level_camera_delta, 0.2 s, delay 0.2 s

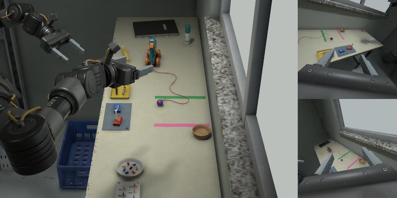R -47 741 1251, 58 24 78, 80 -3 -59, 88. L -293 914 1617, 75 37 -55, -58 -3 -82, 78. Camera 1103, -1 57 82, 100 1 0

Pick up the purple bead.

R518582559489505511489 L531549478508472517482
